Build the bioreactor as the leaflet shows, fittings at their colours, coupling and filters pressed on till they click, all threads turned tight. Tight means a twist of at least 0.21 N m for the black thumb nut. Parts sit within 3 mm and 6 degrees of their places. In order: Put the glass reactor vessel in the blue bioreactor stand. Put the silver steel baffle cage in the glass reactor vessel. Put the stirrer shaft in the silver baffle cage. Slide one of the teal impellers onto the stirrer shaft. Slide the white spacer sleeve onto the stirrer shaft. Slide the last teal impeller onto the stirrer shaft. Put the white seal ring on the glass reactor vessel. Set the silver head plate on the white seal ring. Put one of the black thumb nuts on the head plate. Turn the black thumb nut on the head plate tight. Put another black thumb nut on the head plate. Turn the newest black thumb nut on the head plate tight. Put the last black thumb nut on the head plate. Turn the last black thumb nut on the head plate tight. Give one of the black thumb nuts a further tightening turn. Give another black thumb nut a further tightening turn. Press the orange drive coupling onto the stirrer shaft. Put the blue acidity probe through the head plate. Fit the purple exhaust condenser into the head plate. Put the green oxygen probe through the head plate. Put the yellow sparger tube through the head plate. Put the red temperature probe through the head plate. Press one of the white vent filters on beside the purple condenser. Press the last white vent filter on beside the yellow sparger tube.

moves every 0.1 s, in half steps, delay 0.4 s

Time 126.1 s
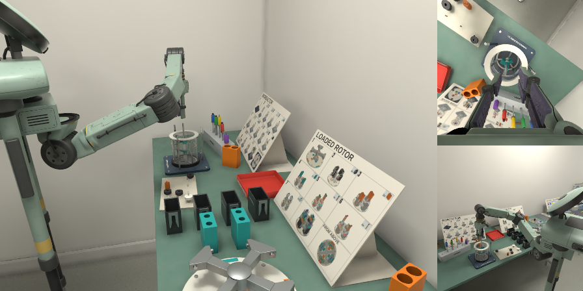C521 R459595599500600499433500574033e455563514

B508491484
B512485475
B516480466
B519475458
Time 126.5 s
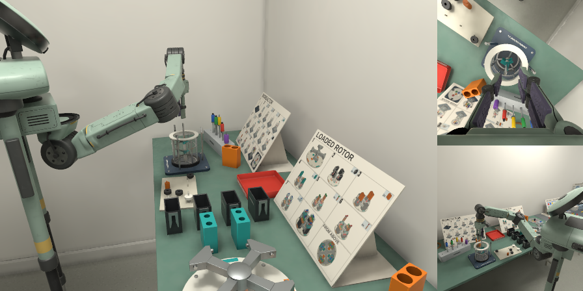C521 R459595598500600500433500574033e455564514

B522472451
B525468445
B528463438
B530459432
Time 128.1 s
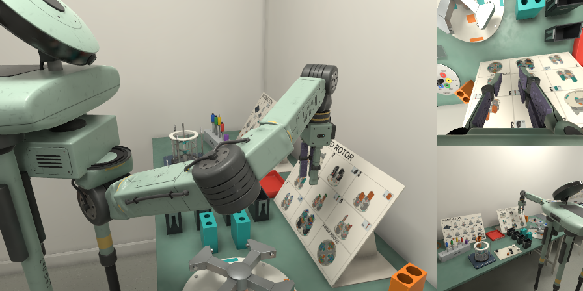C521 R562595435499600500497500600033e504564379

B523471450
B519476458
B516480466
B512485475
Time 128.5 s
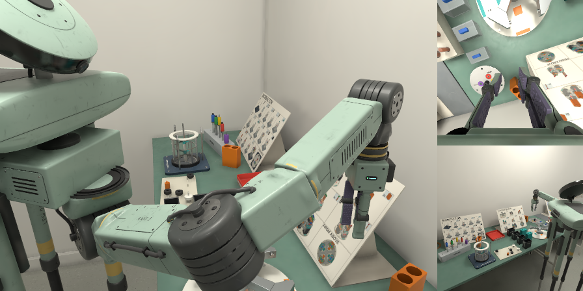C521 R568595382499600500516500599033e500564336

B508491483
B503496492
hold
hold
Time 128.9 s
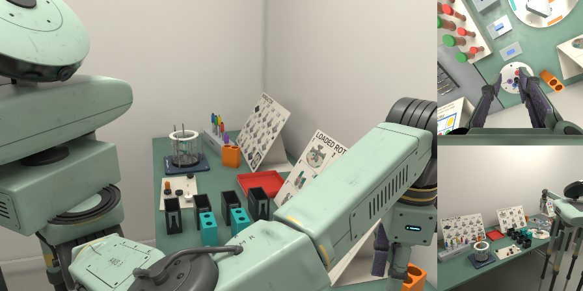C521 R566595349500600500528500596033e493564309

hold
hold
R515518506500500500509
R533538510
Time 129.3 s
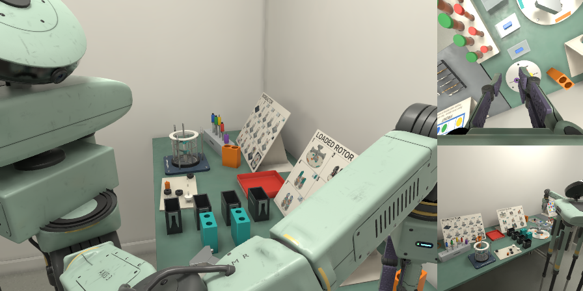C521 R565595344500600500530500596033e490564303

R555564517500498500500
R569578521
R574586523
R576588525499498498500
R576588525
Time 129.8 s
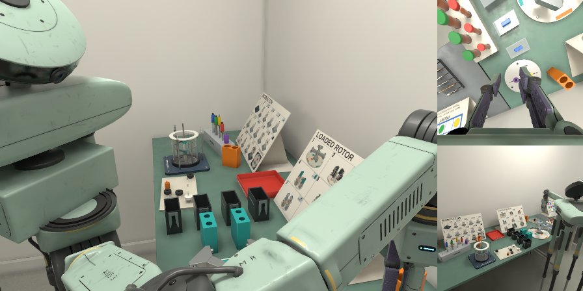C521 R568599345499600500530500596039e493565304

R571582522
R555564517
R538542512
R518520504
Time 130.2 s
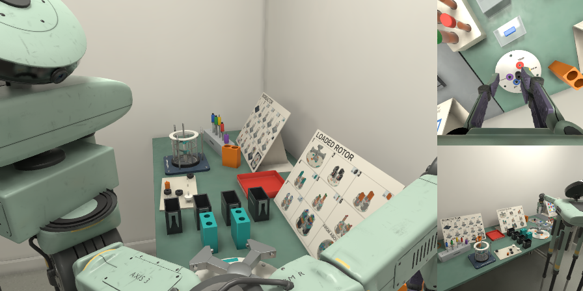C521 R583616349499600500528500596042e504574311

hold
hold
hold
hold
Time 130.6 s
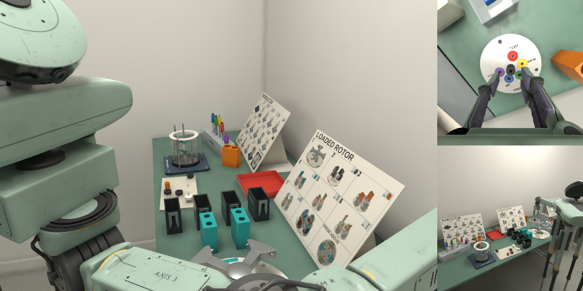C521 R595630353499600500528500596042e513581319

hold
hold
R500520500
R500542500
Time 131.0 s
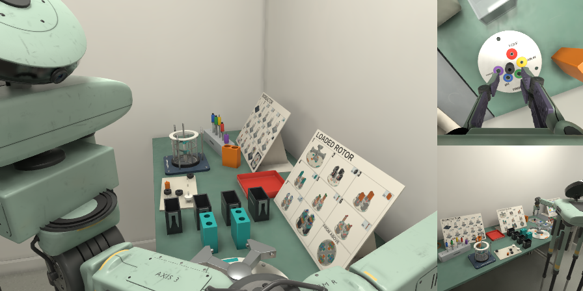C521 R596631353500600500528500596042e513581319

R502564499
R502572499
R500564500
R500544500502498499500
R500520500
hold
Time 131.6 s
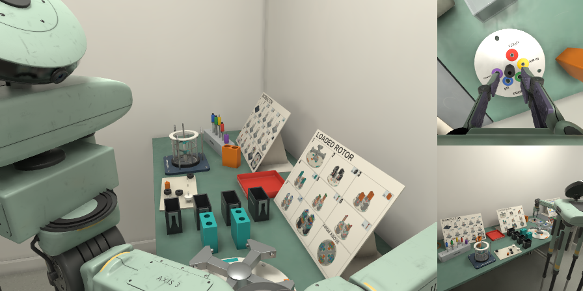C521 R596638353500600500528500596042e513585318

hold
R499500498500500500474
hold
R500500500
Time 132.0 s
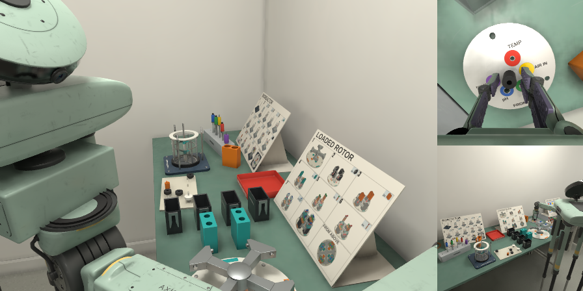C521 R596648353500600501527499596042e513590317

hold
hold
hold
hold
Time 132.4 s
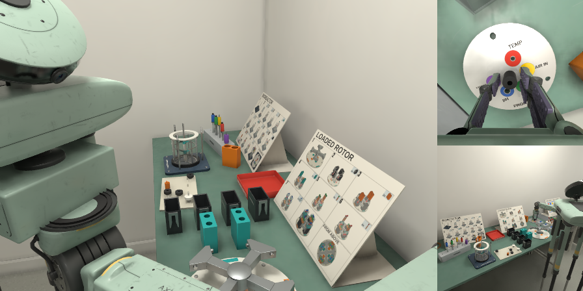C521 R596648353500600501527499596035e513590317

hold
hold
hold
R500500500500500500490
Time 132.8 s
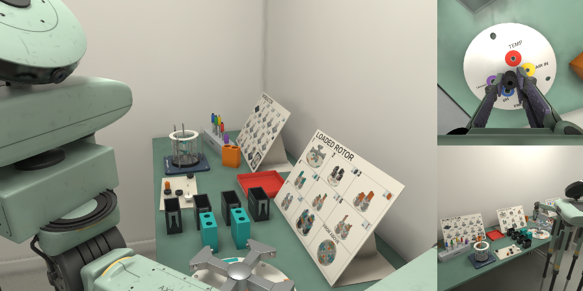C521 R596648353500600501527499596024e513590317

hold
hold
hold
hold
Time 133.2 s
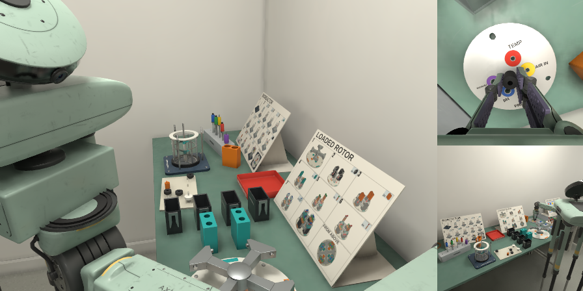C521 R596648353500600501527499596024e513590317

R498470501
R495438504500502500500
R488398508499506498500
R475376513500510500500
R458368521500518500500
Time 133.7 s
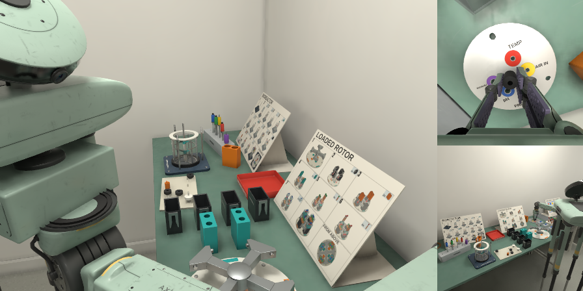C521 R596648353500600501527499596024e513590317

R443380530500526500500
R423402541500534500500
R409418548500538500500
R396426555501544502500
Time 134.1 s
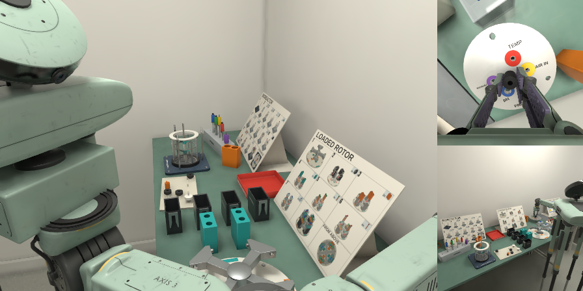C521 R593631354500600500531500595024e512581317

R397430557501544502500
R399434556501544502500
R402436553501542502500
R419448542501534502500
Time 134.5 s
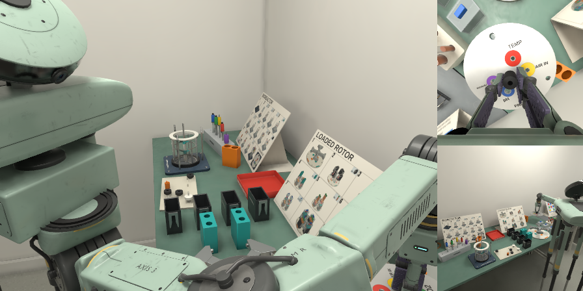C521 R578610362501600500552499585024e504569313

R445464530501524502500
R474480515
R493492504500504500500
hold
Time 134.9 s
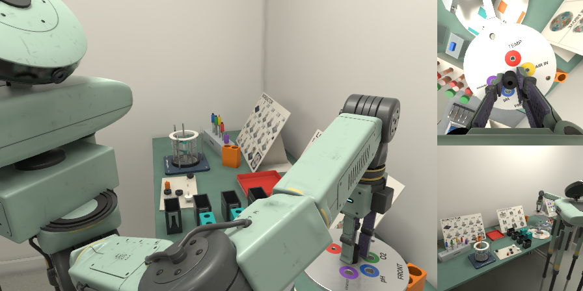C521 R557596373501600500576500565024e496558311

hold
hold
B498502501
B494505502
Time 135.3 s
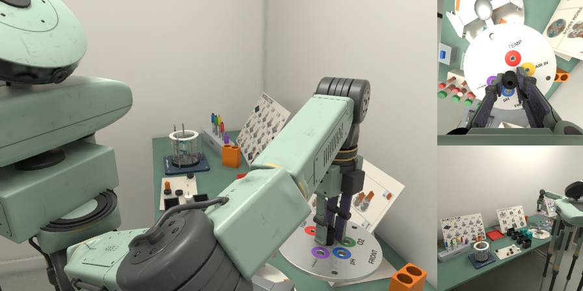C521 R550592377500600500583500556024e493554311

B489509504
B485513505
B482517506
B478520507
B474523509
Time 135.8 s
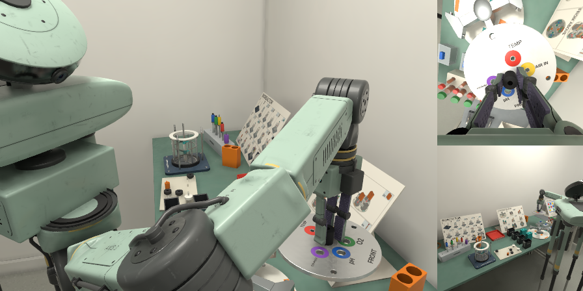C521 R550592379500600500583500556024e493554312

B469526511
B466529512
B464532512
B461535513
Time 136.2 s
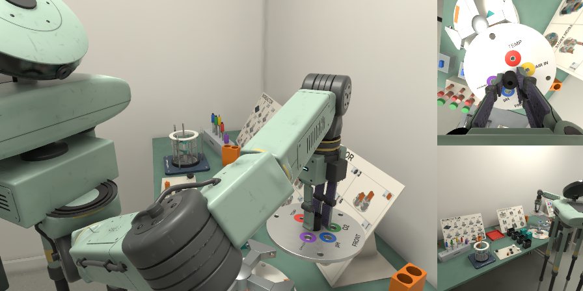C521 R547592391500600500582500557024e491554323

B458537514
B456539515
B454541516
B451542517
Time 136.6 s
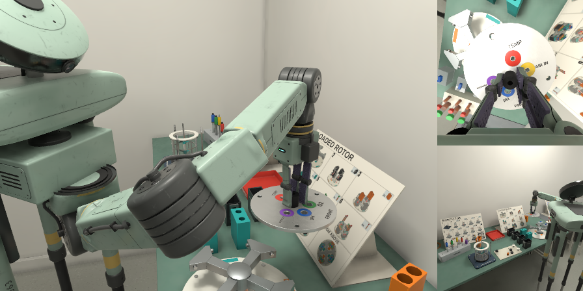C521 R541592413500600500580500560024e487554344

B449544518
B449544517
B449545517
B447546518
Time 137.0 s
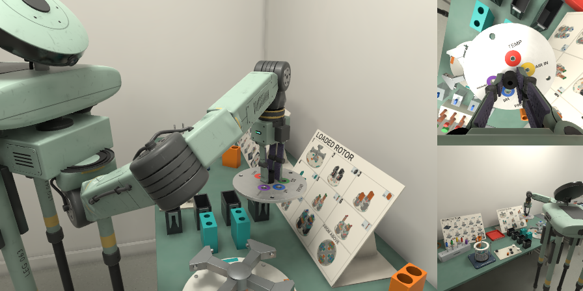C521 R532592442500600500577500563024e481554371

B447546518
B447545518
B448545518
B450544517
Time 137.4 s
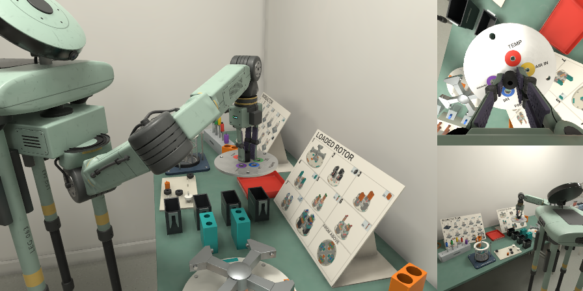C521 R519592476500600500574500567024e472554402

B451543517
B453541516
B454539516
B457537514
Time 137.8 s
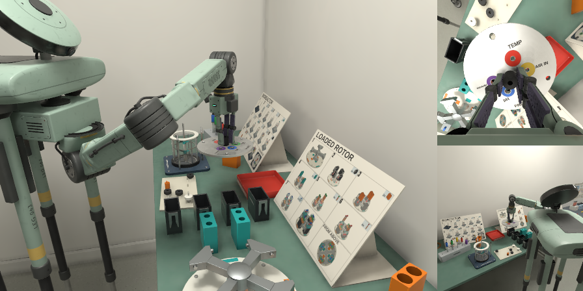C521 R504592510500600500570500571024e462554434

R500496498 B460535514
B464533513
B466531512
B469527510
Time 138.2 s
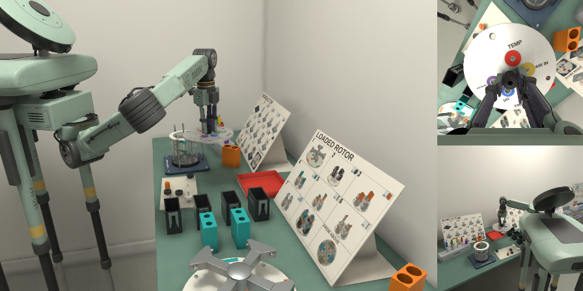C521 R489592541500600500567500574024e451554462

B473523509
B477520508
B481517507
B485514505
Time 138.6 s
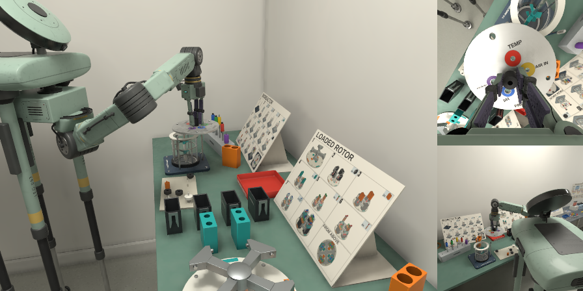C521 R477592565500600500564500577024e441554485

B488510504
B493506502
hold
hold
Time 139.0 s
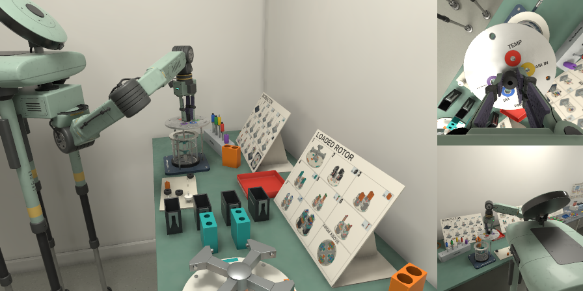C521 R468592579500600500562500578024e434554498

hold
hold
hold
hold
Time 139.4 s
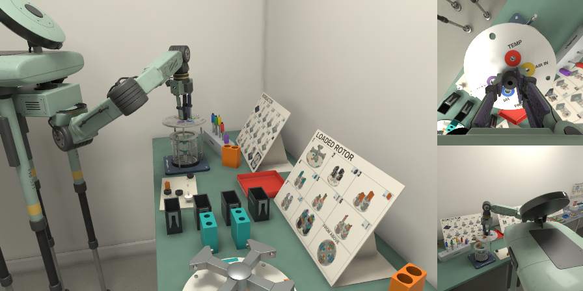C521 R465592584500600500561500579024e432554503

hold
R490496506500534500500e506506502
R482498514500572500500e502498506
R476498520500598500500e502496508
R472498520500608500500e504500510
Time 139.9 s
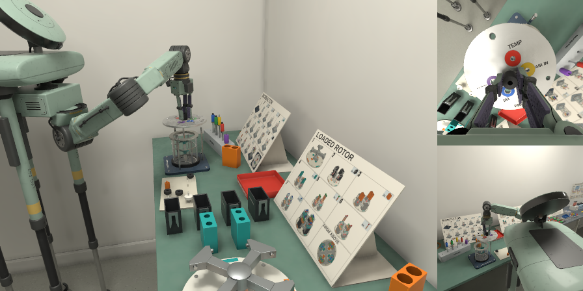C521 R465592584500600500561500579024e432554503

R470498520500610500500e506500510
R472500520500610500500e506500510
R474498522500612500500e508502512
R472498522500614500500e508504512
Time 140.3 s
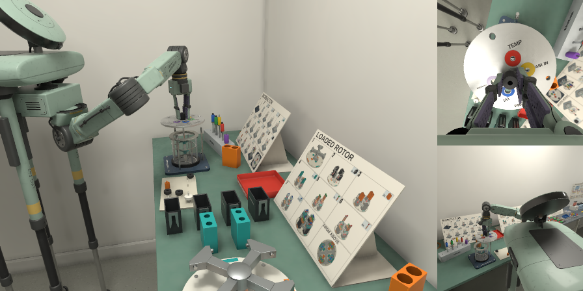C521 R462592586500600500589500545024e433554504

R472498522502616500500e506500512
R472498520502612500500e504496512
R472498522500614500500e508500514
R472498522500612500500e514510518
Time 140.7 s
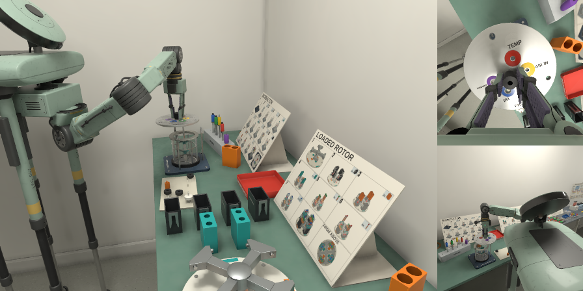C521 R456593590500600500594500467024e434554506

R476500518500596500500e508504514
R480498514500578500500e510508512
R490496508500544500500e510510508
R496496502500516502500
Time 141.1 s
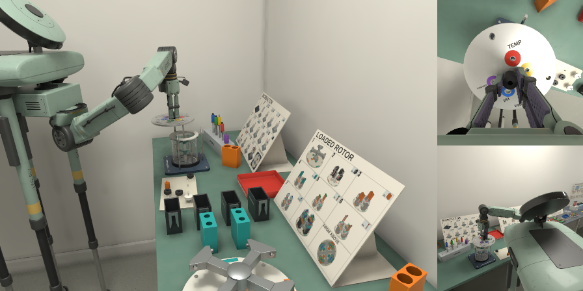C521 R451593595500600500538500407024e435554509

hold
R500496500500500500500
R500496500
hold
